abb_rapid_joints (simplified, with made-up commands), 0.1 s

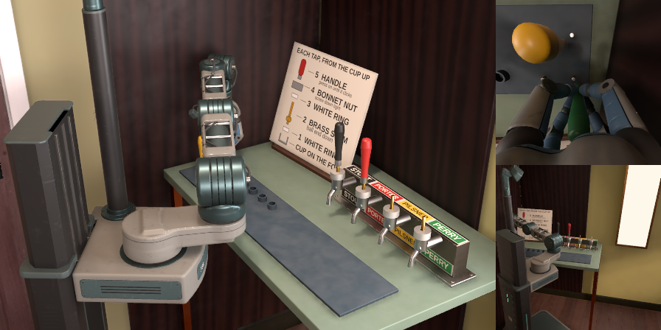R joints -12 -86 73 17 20 90 -1, 173 576 59, 0 0 -100, 19 98 0, 11, tips 0 -15 156, 15 0 156, 0 15 157, -15 0 157. Torso joints 568. Base. Camera 382 -1356 1011, -6 88 -46, 100 6 -2
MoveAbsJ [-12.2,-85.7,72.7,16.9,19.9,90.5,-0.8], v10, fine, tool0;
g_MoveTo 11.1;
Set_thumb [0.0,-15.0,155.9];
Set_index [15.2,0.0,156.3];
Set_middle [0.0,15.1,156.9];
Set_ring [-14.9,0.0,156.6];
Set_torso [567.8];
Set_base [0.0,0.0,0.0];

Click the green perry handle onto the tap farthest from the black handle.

MoveAbsJ [-13.1,-84.6,68.1,21.4,19.5,90.5,-0.7], v200, fine, tool0;
g_MoveTo 0.0;
Set_thumb [0.0,1.7,146.0];
Set_index [-10.7,0.0,139.1];
Set_middle [0.0,-13.0,138.6];
Set_ring [12.0,0.0,138.4];
